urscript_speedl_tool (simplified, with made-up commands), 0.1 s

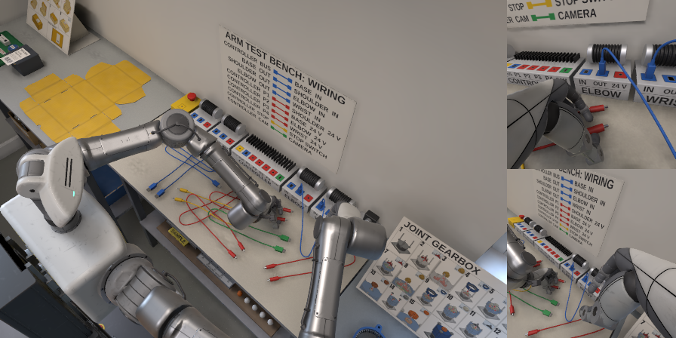R 193 935 523, -32 94 13, 36 0 93, 13, tips 15 30 134, 16 71 135, 7 47 80, -11 43 71. L 98 1248 734, 48 87 -8, -17 1 -99, 11, tips 16 -31 123, 18 -70 124, 6 -47 80, -11 -44 71. Base. Camera 2058, 0 79 61, 100 0 0

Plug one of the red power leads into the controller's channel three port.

right: speedl(in_tool([0.000, 0.000, 0.000, 0.00, 0.00, 0.00]), a=5)
right: rq_move(223)
right: set_thumb([0.000, 0.000, 0.000])
right: set_index([0.000, 0.000, 0.000])
right: set_middle([0.000, 0.000, 0.000])
right: set_ring([0.000, 0.000, 0.000])
left: speedl(in_tool([-0.012, -0.001, 0.022, 0.00, 0.00, 0.00]), a=5)
left: rq_move(229)
left: set_thumb([0.000, 0.000, 0.000])
left: set_index([0.000, 0.000, 0.000])
left: set_middle([0.000, 0.000, 0.000])
left: set_ring([0.000, 0.000, 0.000])
set_base([0.000, 0.000, 0.00])
